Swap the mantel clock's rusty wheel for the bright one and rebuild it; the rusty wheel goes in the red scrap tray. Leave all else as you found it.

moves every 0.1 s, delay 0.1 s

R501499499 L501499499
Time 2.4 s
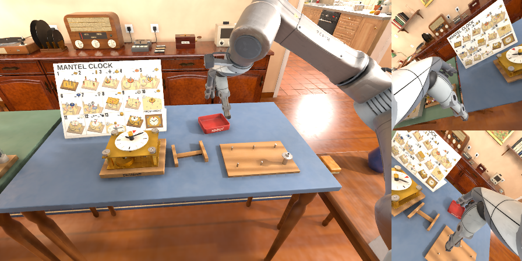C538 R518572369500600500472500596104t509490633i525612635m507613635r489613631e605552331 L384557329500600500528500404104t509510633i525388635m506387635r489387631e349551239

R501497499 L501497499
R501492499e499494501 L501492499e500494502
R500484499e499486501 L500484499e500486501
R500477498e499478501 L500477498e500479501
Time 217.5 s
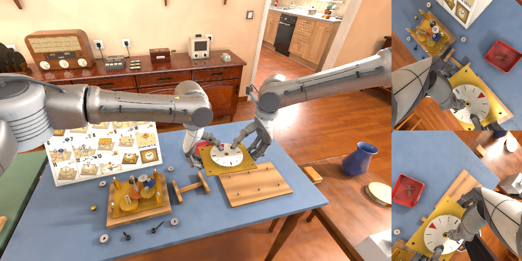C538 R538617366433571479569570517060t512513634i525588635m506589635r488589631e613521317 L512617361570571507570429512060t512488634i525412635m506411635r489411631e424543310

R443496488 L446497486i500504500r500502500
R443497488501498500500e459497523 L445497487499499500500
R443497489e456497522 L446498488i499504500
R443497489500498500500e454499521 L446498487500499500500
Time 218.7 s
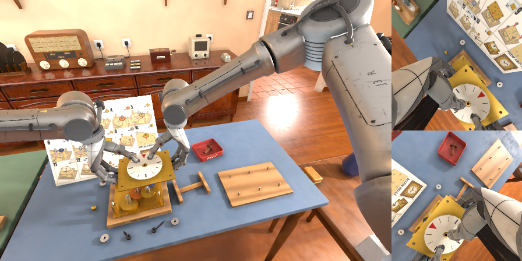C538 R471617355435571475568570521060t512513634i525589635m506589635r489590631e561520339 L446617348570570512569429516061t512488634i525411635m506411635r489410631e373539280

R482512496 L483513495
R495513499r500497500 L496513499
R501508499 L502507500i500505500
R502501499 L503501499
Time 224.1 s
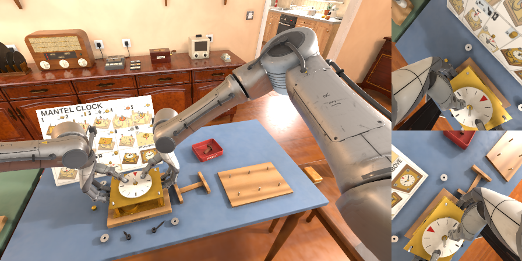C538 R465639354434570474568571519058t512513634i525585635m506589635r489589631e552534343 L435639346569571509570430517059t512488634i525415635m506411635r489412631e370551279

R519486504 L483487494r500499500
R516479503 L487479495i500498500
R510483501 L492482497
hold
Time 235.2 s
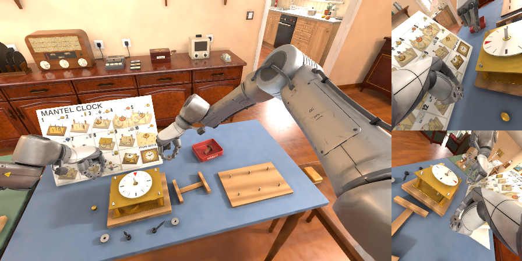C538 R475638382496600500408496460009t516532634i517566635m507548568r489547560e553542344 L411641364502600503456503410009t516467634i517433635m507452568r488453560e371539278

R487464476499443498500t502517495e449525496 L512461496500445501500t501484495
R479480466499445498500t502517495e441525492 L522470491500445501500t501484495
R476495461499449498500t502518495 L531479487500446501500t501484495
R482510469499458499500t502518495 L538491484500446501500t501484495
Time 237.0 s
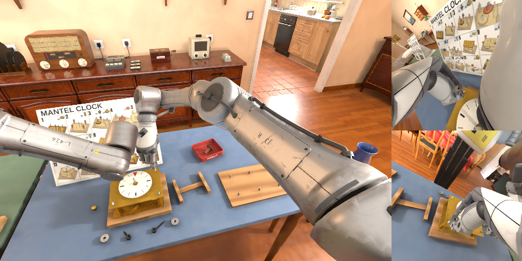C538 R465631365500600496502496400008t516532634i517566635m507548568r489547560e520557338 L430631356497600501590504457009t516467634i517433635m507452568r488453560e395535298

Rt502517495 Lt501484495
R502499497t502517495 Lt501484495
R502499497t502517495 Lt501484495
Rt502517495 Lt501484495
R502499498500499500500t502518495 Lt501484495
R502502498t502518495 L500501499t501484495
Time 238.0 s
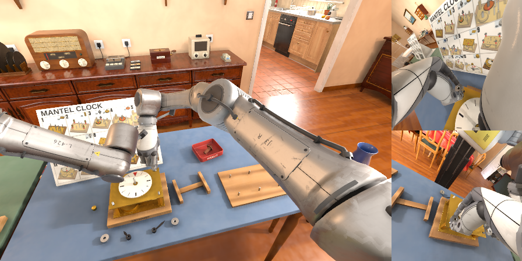C538 R465634365500600496502496400008t516532634i517566635m507548568r489547560e520558338 L430634356497600501591503458009t516467634i517433635m507452568r488453560e395536298

R501504498t502518495 L501504499t501484495
R501503498t502517495 L501503499t501484495
R501503497t502517495 L501503499t500484495
R502502497t502518494 L501503499t500484495
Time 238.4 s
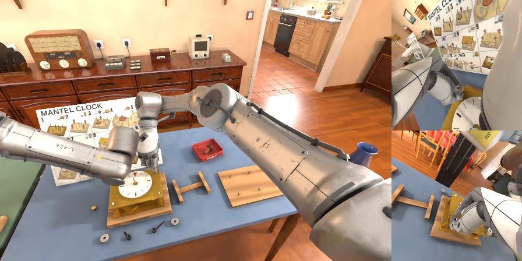C538 R465636365500600496502496400009t516532634i517566635m507548568r489547560e519560338 L430636356497600501591504458008t516467634i517433635m507452568r488453560e395538298

R502501497t502518494 Lt500484496i503516495
Rt502518494 Lt500484496
Rt502517495 Lt500485496
Rt502518495 Lt500485495
R502500497500511500500t502518495 L500499499500511500500t500485495
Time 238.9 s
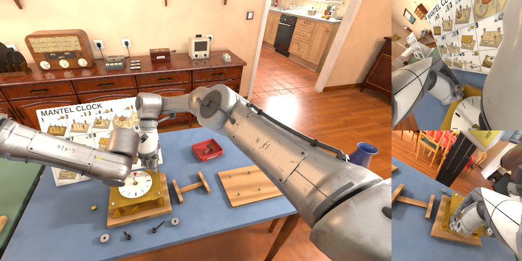C538 R465637365500600496502496400009t516532634i517566635m507548568r489547560e519561338 L430637356497600501591504458008t516466634i517432635m507452568r488453560e395539299

R501501497500533500500t502518495 L500499499500533500500t500485495e479496486
R501501498500551500500t502518494i502485495 L501499499500551500500t500485495e467493476
R501500498500559501500t502518494 L501499499501558499500t500484495
R501500499500560501500t502518494e563476510 L501499499501560499500t500484495e459498465
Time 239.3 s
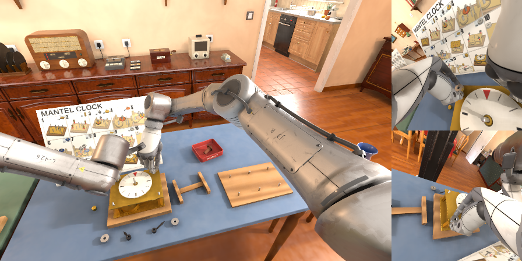C538 R465638365500600497463497407009t515532634i517565635m507548568r489547560e532555342 L430637356497600502567504426008t516467634i517433635m507452568r488453560e388537294

R501500499500560502500t502518495 L501499499500560499500t500484495
R502500499500560502500 L501499500500560499500t500484495e475498474
R502500499500560502500 L501500500500560498500t500485495
R501500499500560502500 L501499500500560498500t500484496
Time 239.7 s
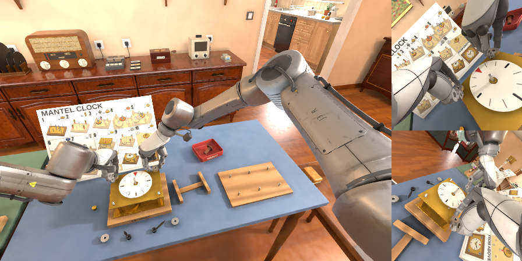C538 R464637365498600499406498466009t516532634i517565635m507548568r489547560e555544345 L430637356499600503489503401008t516467634i517433635m507452568r488453560e374535281

R501500499500560501500 L501499499500560498500t500484495
R501500500500560501500 L501499499500560499500t501483495i502515495e518503520
R501499500501560501500e466479493 L502499500500560499500t501483495e521516526
R502499501502560500500e477506500 L502499500499560499500t501483495i502514495e524531529
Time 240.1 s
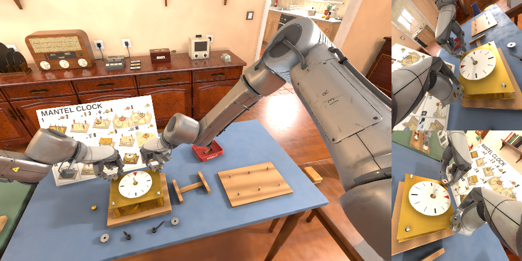C538 R464637365497600500413497549009t516532634i517566635m507548568r489547560e551528342 L430637356502600503418503443009t516468634i517434635m507452568r488453560e376533283

R504501500501559499500e475518502 L502499500499559500500t501483495e527540531
R504501499500559498500 L502500499499559501500t501483495
R503500499501560498500 L502500499499559501500t501483495e546537536
R503500498501561498500 L502499499499560501500t501483495
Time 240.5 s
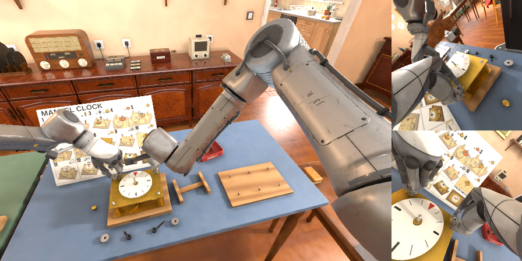C538 R464637366498600502479497598009t515531634i517565635m507548568r489547560e541531341 L430637356503600501403503524009t516468634i517434635m507452568r488453560e386545294

R504500498501560498500e450516489 L502500499498560501500t501483495
R504500498500549498500e461515490 L503499499498549501500t501483495
R503500497500527498500e477511494 L503499499499526501500t501483495
Lt500483495
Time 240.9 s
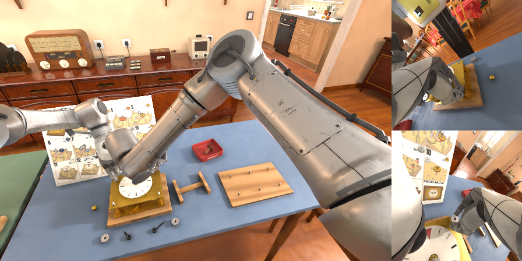C538 R465637366501600502556498583009t515532634i517565635m507548568r489547560e523535337 L430637356503600497450504587008t516467634i517433635m507452568r488453560e406554305

R502500498501501499500 L503499498500501502500t500483495
Rt503519494 Lt500484495
R503500498 Lt500484495
R503500498500500500500t501510498i501492498 L502499499500501500500t500491498i501508498
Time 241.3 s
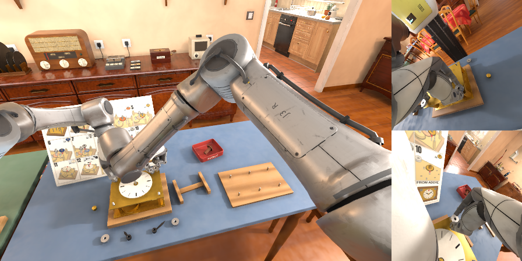C538 R465638365502600503562496578009t516532634i517566635m507548568r489547560e521536337 L430637356502600497456503590008t516467634i517434635m507452568r488453560e408554306

R503500499500502500500t500501500i500499500 L502499499500502500500t500499500i500501500
R503499499500492500500t500499500i500500499 L502498498500492500500t500501500i500499500
R503496499500469500500t500499500i500501500 L502495498500469500500
R502493499500449500500e538484509 L501493498500450500500t500500499i500499500
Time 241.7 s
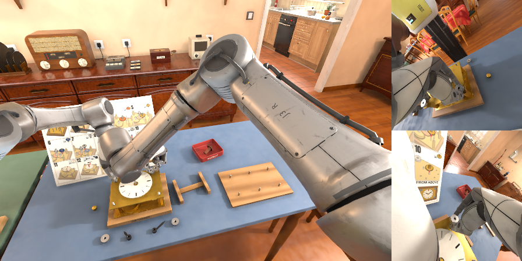C538 R465638365502600503560496580011t515531634i517567636m507548568r489547560e521536337 L430637356502600497454503589011t515469634i517432635m507452568r488453560e407554306

R502492499500441500500t500500499i500501500e548485510 L500492498500441500500t500500499i500499500
R501494498500439501500t500497500i500504500e554491510 L500494498501439499500t500503500i500496500
R501496498499439501500t499495500i499507500m500499505r500498505e557497509 L500496498501440499500t499504500i499494500m500500502r500502505
R502498498499439501500t499496500r500497507e554504507 L500498498501440499500m500502508r501503507
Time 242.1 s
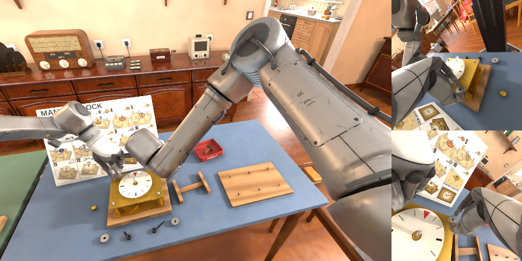C538 R465635366500600504487496599013t515529634i517569635m507548568r489547560e538529340 L431635356502600499405502531013t515470634i517430635m507452568r488453560e387547294

R503499499499439501500t500499500i500504500m500499508r500497507 L501498499501440498500m500501509r501503507
R503499499499439502500r500499506 L501497499502440499500i500499500m500502506r500501506
R503498499499439502500m499501504 L500498499502440499500m500501503
R503498499499439502500m499500502r500500503 L501497499502440499500m499500502r500500503
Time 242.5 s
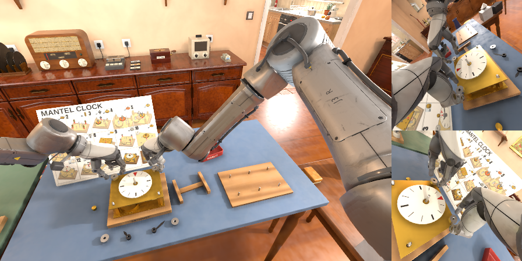C538 R465635365499600502416498555019t514526634i516575636m507547576r489543568e556530342 L430635356502600500414502449019t515474634i516425635m507454577r489457568e374537281

R502499500499439501500m500500502e486515503 L502498499501440500500m499500502
R502499500499440501500m500500502 L501498500501440500500m500499502e524481517
R503499500499440500500m500500502 L500499500501440501500m500499502e513510516
R501499498499439500500m500500502e457542502 L498502496499440502500e508530518
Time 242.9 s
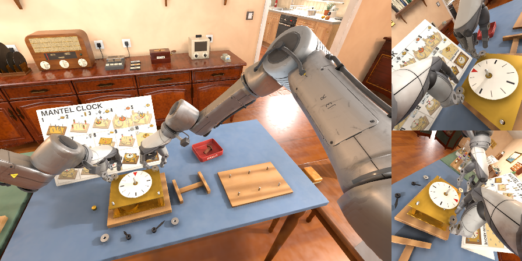C538 R465635365497600500404497472019t514526634i517576636m507547578r489543571e552535343 L431634357503600504483504402019t515474634i516425635m507454579r489457571e379525283

R500501498499440499500 L498503496499440503500e522527528
R502505499500440498500e440554491 L500504497499440503500e537519535
R501505499500439498500 L503505499500440503500e546514537
R503505498500451498500 L503505498499451502500e540513529
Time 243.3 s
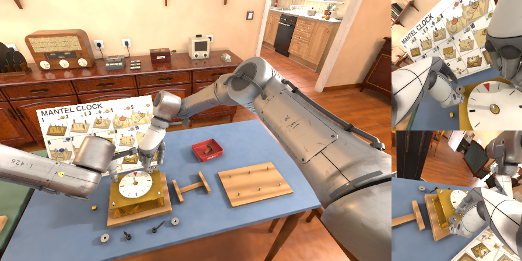C538 R465636365497600498458497409019t514526634i517576636m507547580r489543571e534551342 L430636356500600503563502423019t515474634i516425635m507453580r489457571e387534292

R501501496500473498500 L503502498499474502500
L501499498500492502500
L501499498
R502498498500500499500 Lt500501501
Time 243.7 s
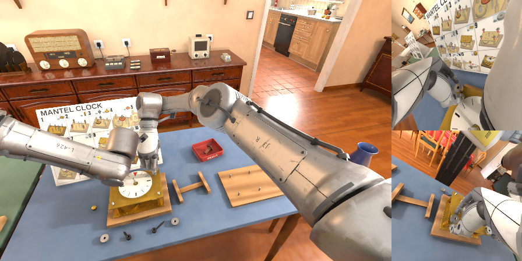C538 R465637365499600497502497400019t514526634i517576636m507547580r489543571e520560338 L430637356498600502590503458018t515474634i516425635m507453580r489457571e397537299

R502499499
hold
hold
Rt501503500i500496500 Lt501497500i500503500
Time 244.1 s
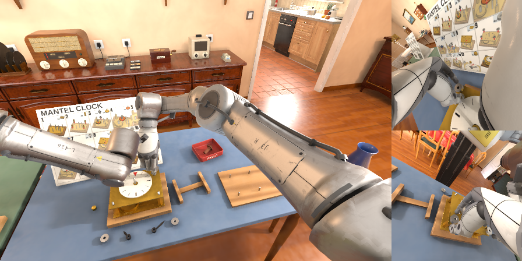C538 R465637365500600496502496400019t514526634i517576636m507547580r489543571e519560337 L430637356497600502590503457018t515473634i516425635m507453580r489457571e397537299

Rt501505500i500495500 Lt501494500i500505500
Rt501505500i500495500
Rt501504500i500494500 Lt501495500i500505500
Rt501504500i500495500 Lt501497500i500505500
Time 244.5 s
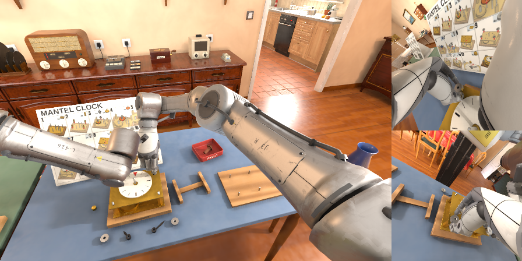C538 R465637365500600496502496400013t515530634i517571636m507547580r489543571e519560337 L430637356497600502590504457012t515469634i516428635m507453580r489457571e397537299

Li500502499
Rt500505499i500494498 Lt501493498i501508498m500500499r500500499
R502499498500504500500t501511497i502488496m500500497r500500497 L501498499500503500500t501486495i502513495m500500496r500500497
R502500498500523500500t502517495i503483494 L500499499500523500500t501484494i502516495
